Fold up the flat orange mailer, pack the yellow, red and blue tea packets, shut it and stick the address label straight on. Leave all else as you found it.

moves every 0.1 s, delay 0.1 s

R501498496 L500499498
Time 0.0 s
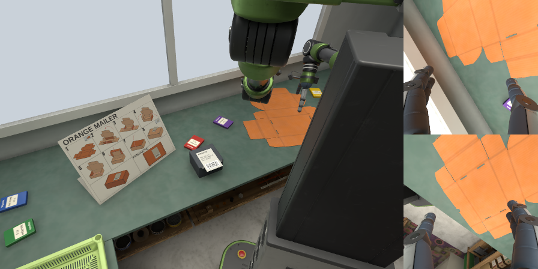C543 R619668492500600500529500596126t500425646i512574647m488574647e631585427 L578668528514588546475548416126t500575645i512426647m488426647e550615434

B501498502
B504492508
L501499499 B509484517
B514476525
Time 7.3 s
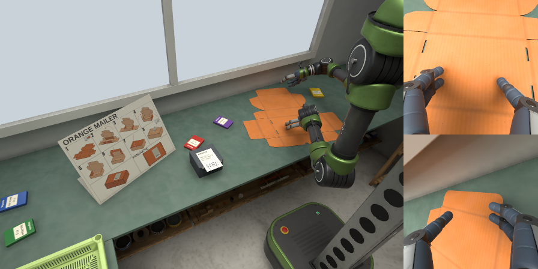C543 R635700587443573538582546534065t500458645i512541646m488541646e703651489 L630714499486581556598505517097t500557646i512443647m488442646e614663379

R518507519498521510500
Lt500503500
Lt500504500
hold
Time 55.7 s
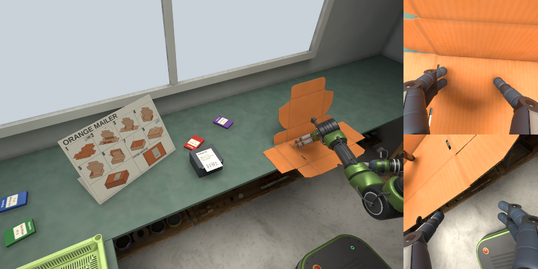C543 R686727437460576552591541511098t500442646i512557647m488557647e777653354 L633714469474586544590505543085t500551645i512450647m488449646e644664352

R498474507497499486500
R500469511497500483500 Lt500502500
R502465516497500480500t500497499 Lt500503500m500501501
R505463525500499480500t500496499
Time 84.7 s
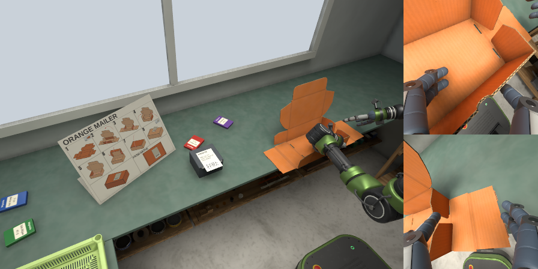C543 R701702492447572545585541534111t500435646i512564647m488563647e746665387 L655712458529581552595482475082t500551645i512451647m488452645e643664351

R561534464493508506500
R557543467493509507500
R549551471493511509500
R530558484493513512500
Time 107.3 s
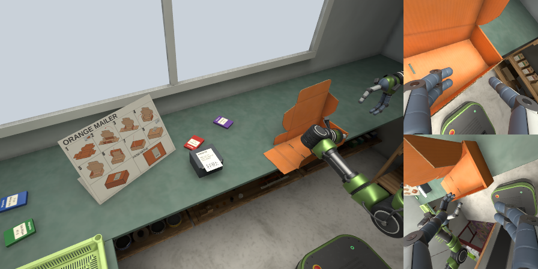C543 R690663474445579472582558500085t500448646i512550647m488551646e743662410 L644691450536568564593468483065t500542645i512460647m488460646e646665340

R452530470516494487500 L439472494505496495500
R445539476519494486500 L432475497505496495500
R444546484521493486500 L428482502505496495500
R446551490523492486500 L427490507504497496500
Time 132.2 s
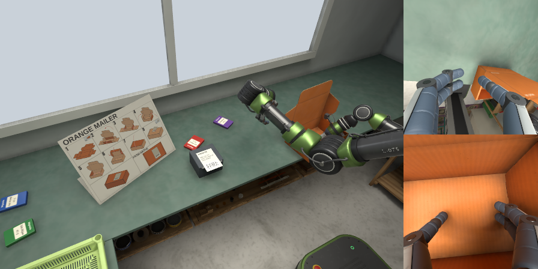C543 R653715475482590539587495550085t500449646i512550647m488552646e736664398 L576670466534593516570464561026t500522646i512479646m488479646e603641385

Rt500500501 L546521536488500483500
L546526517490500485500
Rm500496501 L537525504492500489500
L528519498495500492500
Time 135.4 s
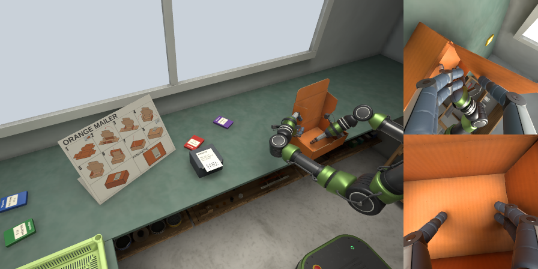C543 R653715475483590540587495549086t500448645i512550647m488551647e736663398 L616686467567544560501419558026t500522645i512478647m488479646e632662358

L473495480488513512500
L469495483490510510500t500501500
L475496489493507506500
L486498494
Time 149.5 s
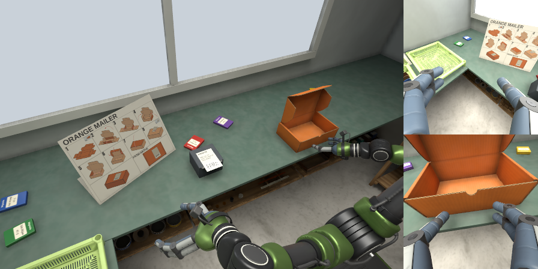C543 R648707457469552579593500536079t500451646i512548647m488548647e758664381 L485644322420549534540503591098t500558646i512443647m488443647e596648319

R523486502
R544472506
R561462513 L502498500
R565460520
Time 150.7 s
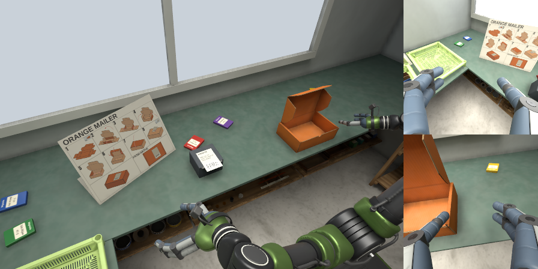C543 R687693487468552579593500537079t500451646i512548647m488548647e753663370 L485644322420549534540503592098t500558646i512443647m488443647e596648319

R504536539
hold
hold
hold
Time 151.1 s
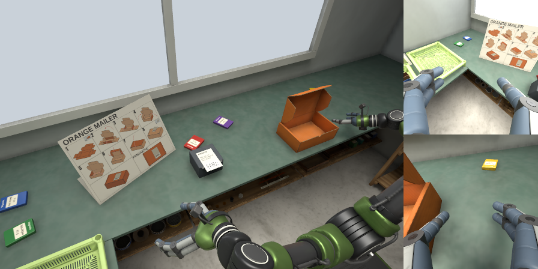C543 R689705503469552579593500537079t500451646i512548647m488548647e747664383 L485644322420549534540503591098t500558646i512443647m488443647e596648319

hold
R501500500
B503500500
B511501499
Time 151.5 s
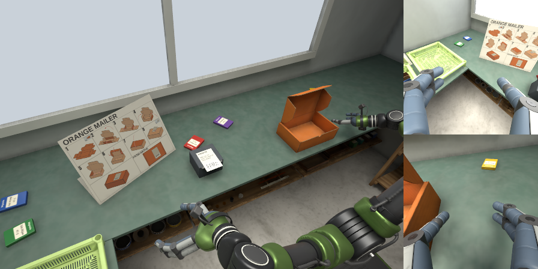C543 R689705503469552579593500536079t500451646i512548647m488548647e747664383 L485644322420549534540503592098t500558646i512443647m488443647e596648319

B523501499
B535502498
B545502498
B552503497
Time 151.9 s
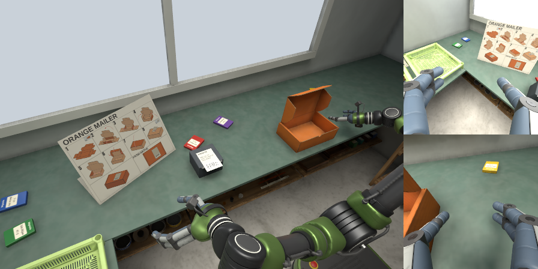C543 R685704510469552580593500536079t500451646i512548647m488548647e743664391 L481644329420549534541502591098t500558646i512443647m488443647e592648327

B556503497
B557503497
B555502498
B550502498
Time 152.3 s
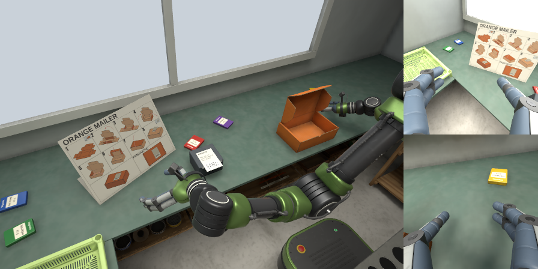C543 R675705532470552580594500535079t500451646i512548647m488548647e732664412 L469644354420549535541503591098t500558646i512443647m488443647e580648349

B543502498
B533502498
B521501499
B509501499
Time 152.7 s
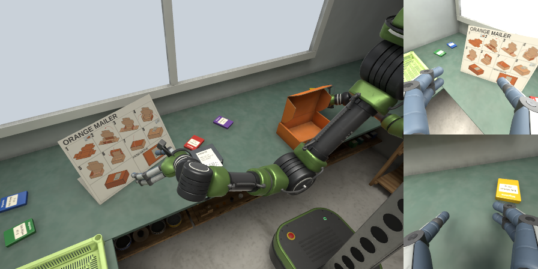C543 R667706550471553580594500535079t500451646i512548647m488548647e723664428 L460644373420549535542503591098t500558646i512443647m488443647e572648366

hold
hold
hold
hold
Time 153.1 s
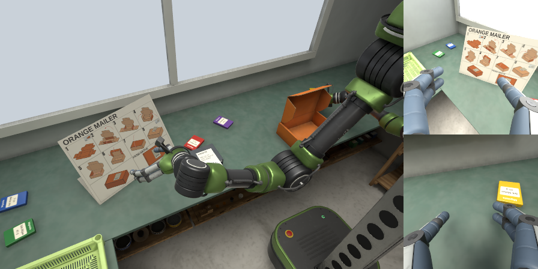C543 R666705550471552580594500534079t500451646i512548647m488548647e722664430 L459644373420549535542503591098t500558646i512443647m488443647e570648368

hold
hold
hold
hold
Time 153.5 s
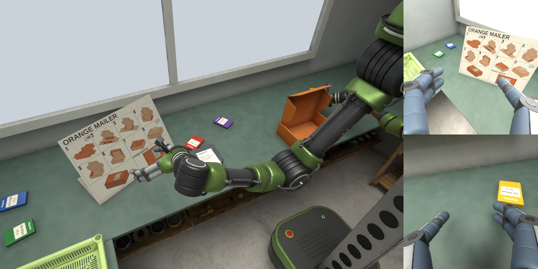C543 R666706551471552580594500534079t500451646i512548647m488548647e722664430 L458644375420549535542503591098t500558646i512443647m488443647e570648369

hold
hold
hold
R509494514491504499500t500496500i500504500m500504500
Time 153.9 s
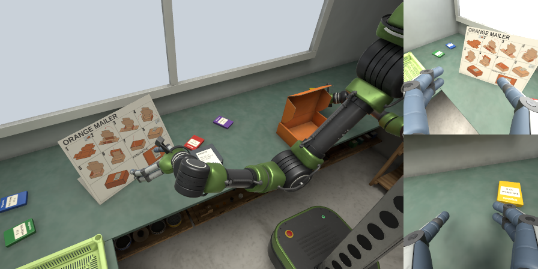C543 R666705551471552580594500534079t500451646i512548647m488548647e722664430 L459644374420549535542503591098t500558646i512443647m488443647e570648369

R518489528481507497500t500494500i500506500m500506500
R525483539474511496500
R528482543471512495500
R529481544471513495500
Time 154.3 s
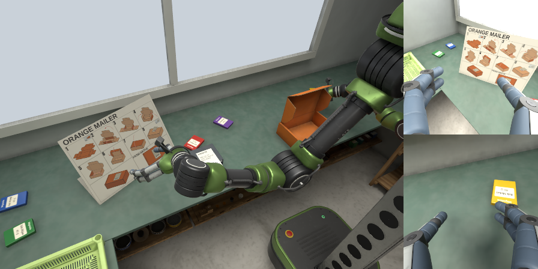C543 R670703558476565572596503529089t500447646i512552647m488552647e720664439 L459644374420549535542503591098t500558646i512443647m488443647e570648369

R529481544470513495500
R530482543470513495500
R529483543470513495500
R529490543470512494500
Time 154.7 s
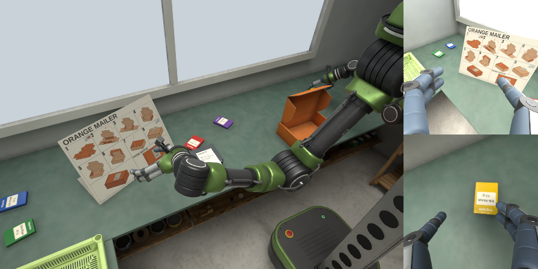C543 R679698572489586549599505513090t500446646i512553647m488553647e716660462 L459644374420549535542503591098t500558646i512443647m488443647e570648368

R526498540472512495500
R519501528480508496500
R511500514489505498500
hold
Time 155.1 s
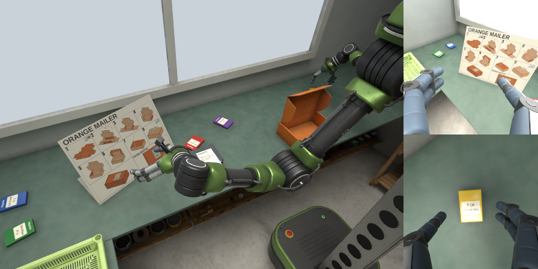C543 R687697585499598521600501499090t500446646i512553647m488553647e715648487 L459644375420549535542503591098t500558646i512443647m488443647e570648368

hold
R501499499
hold
hold
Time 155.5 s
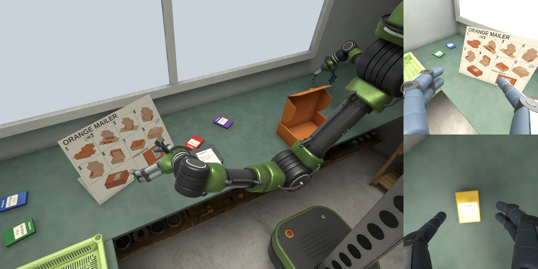C543 R688696585500599517600500498090t500446646i512553647m488553647e715647490 L459644374420549535542503591098t500558646i512443647m488443647e570648368

hold
R501500500
R501500500
hold
R501500500
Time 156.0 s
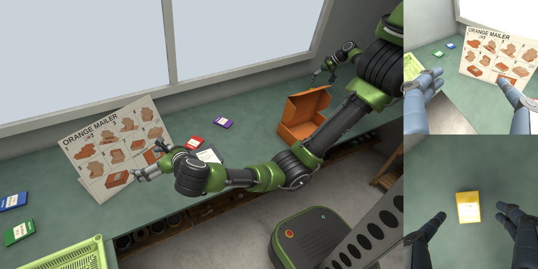C543 R688697586500598517600500498090t500446646i512553647m488553647e715646490 L459644374420549535542503591098t500558646i512443647m488443647e570648368

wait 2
R498517497
R495533494t500504500i500497500m500497500
R495541493t500500499i500499500m500500499
R497538495t500504500i500496500m500497500
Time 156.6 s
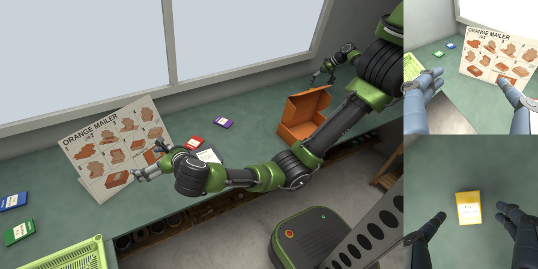C543 R687701585500599517600500498089t500446646i512553647m488553647e715647489 L459644374420549535542503591098t500558646i512443647m488443647e570648368

R499532498t500501500i500499500m500499500
R501528499
R501519499t500499500
hold
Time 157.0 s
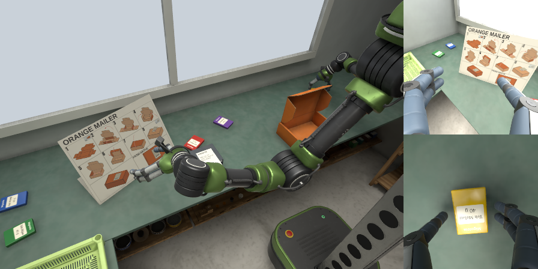C543 R686713584501599517600500498085t500449646i512551647m488551647e714647489 L459644374420549535542503591098t500558646i512443647m488443647e570648368

hold
Rt500504500i500496500m500496500
Rt500511500i500489500m500488500
Rt500511500i500489500
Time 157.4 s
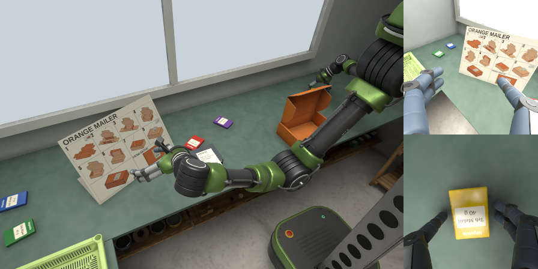C543 R686715584501598517600500498085t500448646i512550647m488551647e714647489 L459644374420549535542503591098t500558646i512443647m488443647e570648368

Rt500511500i500488500m500488500
Rt500505500i500495500m500488500
Rt500500499i500500499m500495500
Rt500499500m500495501
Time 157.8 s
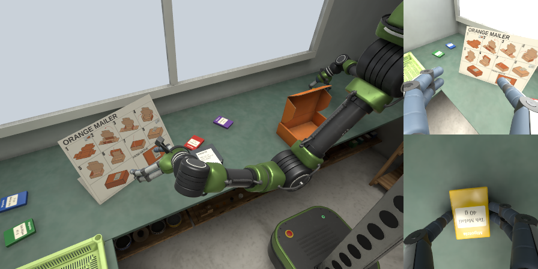C543 R687715584501598517600499498064t500460646i512540647m488541646e714647489 L459644374420549535542503591098t500558646i512443647m488443647e570648368

Rt500503500i500498500m500498500
Rt500508499i500494500m500495500
Rt500512498i500491499m500492499
Rt500512498i500490499m500490499
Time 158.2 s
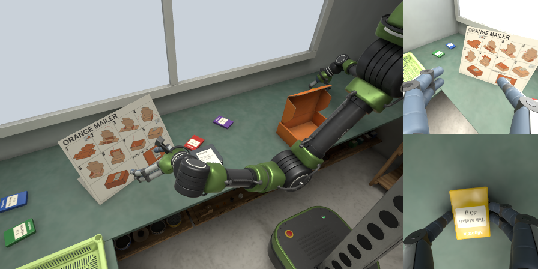C543 R687715584501598517600499498062t500461645i512540646m488541647e714647489 L459644374420549535542503591098t500558646i512443647m488443647e570648368

Ri500489499m500489499
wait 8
R503488479500497501500
R506476458500494501500
R506469440500492501500
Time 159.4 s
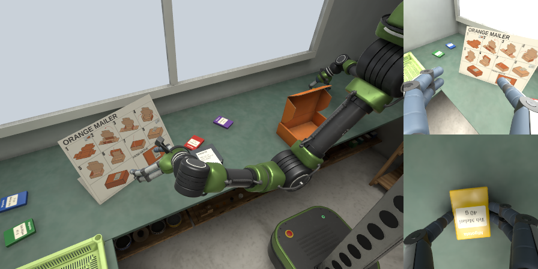C543 R686715583501599517600500499060t500462645i512539646m488539646e714648488 L459644374420549535542503591098t500558646i512443647m488443647e570648368

R504469431500492500500
R501472427500491500500
R498475426499491500500
R496478426499492500500
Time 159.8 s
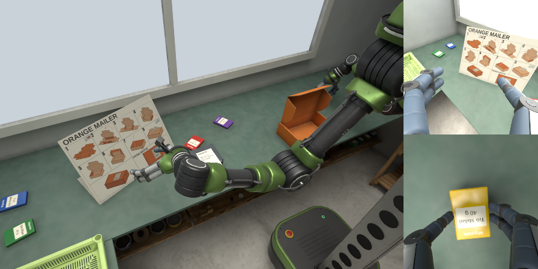C543 R688705563499598518600500508060t500461645i512539646m488539646e717658468 L459644374420549535542503591098t500558646i512443647m488443647e570648368

R495480425499492500500
R493481425499492500500
R492482424499492500500
R490482425499492500500
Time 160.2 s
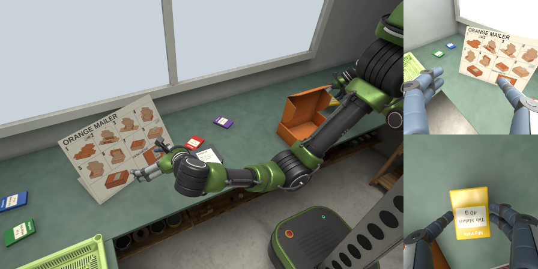C543 R686698538497598518599500517060t500461645i512539646m488539646e719664449 L459644374420549535542503591098t500558646i512443647m488443647e570648368

R488484425499492500500
R486485425499492500500
R484486425499492500500
R481487426499492500500
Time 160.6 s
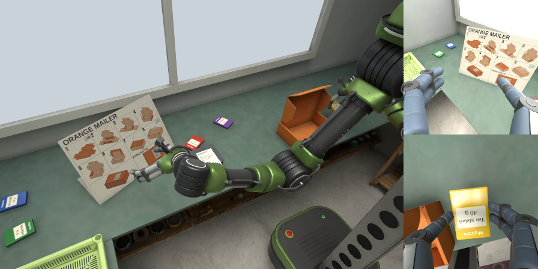C543 R682693514496598517597500526060t500461645i512539646m488539646e722664429 L459644374420549535542503591098t500558646i512443647m488443647e570648369

R478489428499493500500
R472492430499493501500
R465495436499493501500
R454503453500492501500
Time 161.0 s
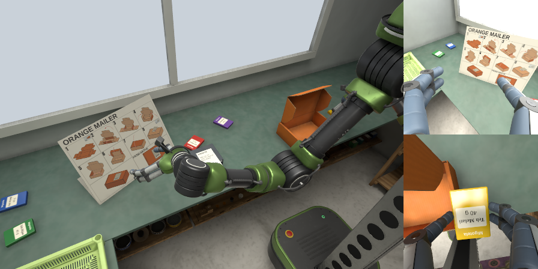C543 R674689490495598517594499533060t500461645i512539646m488539646e731662414 L459644374420549535542503591098t500558646i512443647m488443647e570648369

R444510472500492501500
R436511489
R434510500499497501500
R439510508
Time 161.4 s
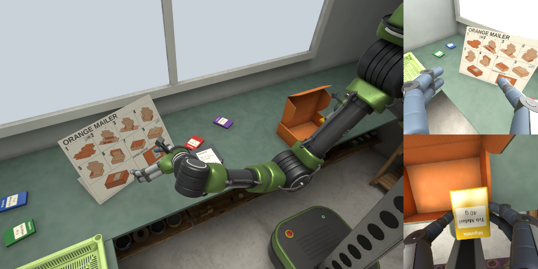C543 R658691478494598517591499541060t500461645i512539646m488539646e737662419 L459644374420549535542503591098t500558646i512443647m488443647e570648369

R448514513
R465526512
R481538508
R493545504
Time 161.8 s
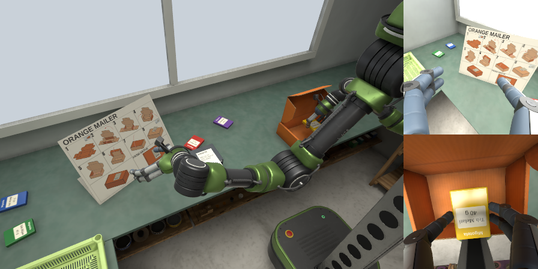C543 R640696481494599516591499542060t500461645i512539646m488539646e727664430 L458644374420549535542503591098t500558646i512443647m488443647e570648369

R499544502
R501536501
R501528501
R501517500
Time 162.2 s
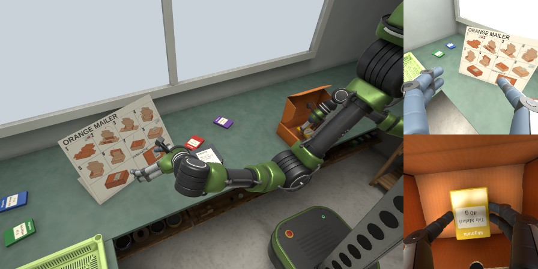C543 R638710482493599516591500542060t500461645i512539646m488539646e727664430 L459644374420549535542503591098t500558646i512443647m488443647e570648369

hold
hold
hold
Rt500508499i500492499m500493499 L508509520498501495500t500505500i500495500m500496500
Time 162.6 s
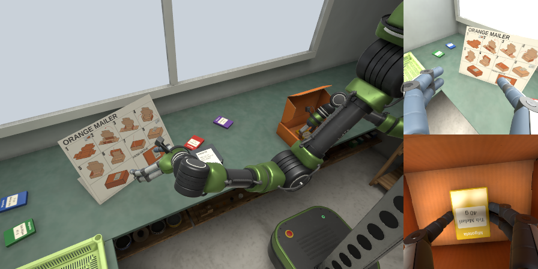C543 R638715483493598516591500542060t500461645i512539646m488539646e727664430 L459644374420549535542503591098t500558646i512443647m488443647e570648369

Rt500503500i500497500m500498500 L515520541495501490500t500513500i500487500m500488500
Rt500499500i500501500m500501500 L521528558493502487500
Rt500498500i500502500m500502500 L523530563492502486500i500493500
Rt500497500i500504500m500504500 L523530565492503485500
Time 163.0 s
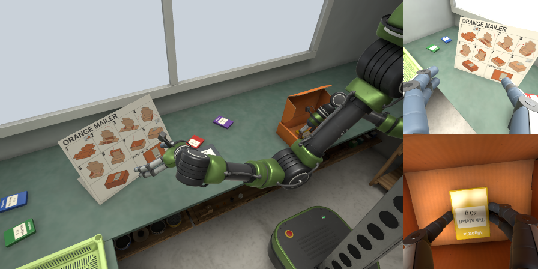C543 R638715482493598516591500542062t500460645i512540647m488540646e727664430 L462650384425557534543503590119t500569646i512432647m488433647e572650374

Rt500497500i500505500m500505500 L523530565492503485500
Rt500494500i500505500m500508500 L523530565492502485500
R501498499m500508500 L523530565492502485500
R503484496t500497500m500507500 L523530565492502485500
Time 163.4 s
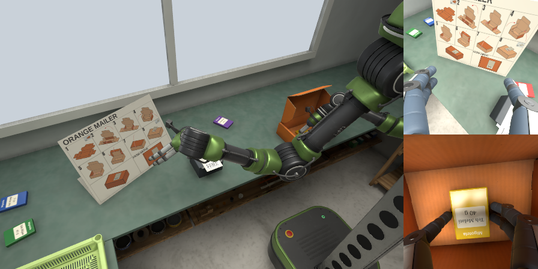C543 R638715482493599516591500542070t500456645i512544647m488543646e727664430 L469661406437572530546504589123t500571646i512430647m488431647e575653383

R505468491m500503500 L523530565493503485500
R506455488m500499500 L523530565493503484500
R508451484m500497500 L523531565493502484500
R512455475 L523531565492502485500
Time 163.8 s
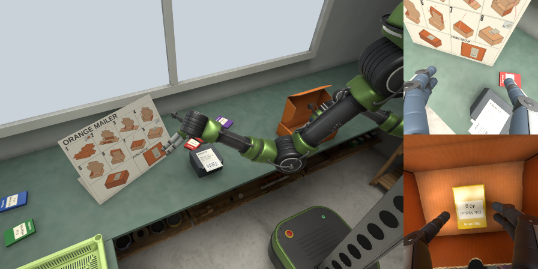C543 R639707480493598516591500542077t500453645i512546647m488549646e729664429 L476671427452584524549503587123t500571646i512431647m488431647e576653392

R519463465501500501500t500498500i500502500m500500501 L523532564492502485500
R533480462508500504500 L523532564492503485500
R545495465516501509500m500501500 L523533563493503485500
R555506470523501512500 L522537560493503485500
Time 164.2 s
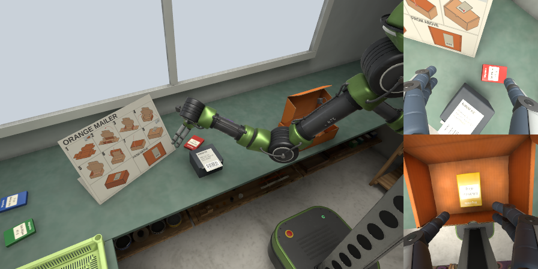C543 R644694471491598518591500542078t500452645i512547647m488548647e737663425 L483683449468593517551502586123t500571646i512431647m488431647e573651402

R557510474525501514500 L520539554493502486500
R549508480522500512500 L514529538495501490500
R538506485518499509500 L508516521
R529505488514500507500
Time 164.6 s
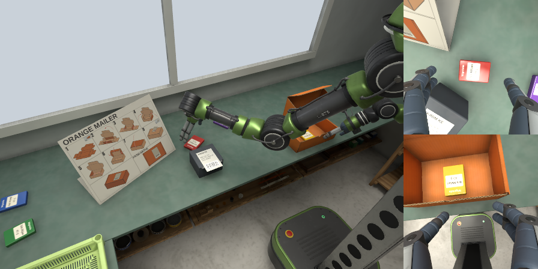C543 R661697463479588542591502541079t500451645i512547647m488548646e770649417 L490695467484598510554500584123t500571646i512431647m488431647e568645412

R525505489512500506500 L501501501
R523505489511500506500
R516503492508499505500
hold
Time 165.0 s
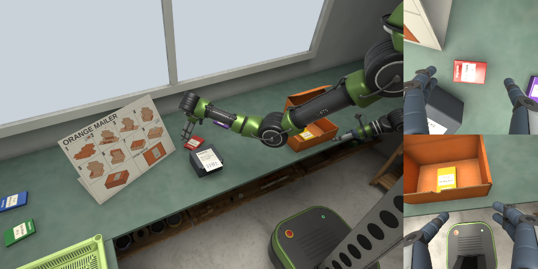C543 R670698459474580555591502541079t500451645i512547647m488548646e786639431 L490697469486598509554500584123t500571646i512431647m488431647e568645413

hold
hold
hold
hold
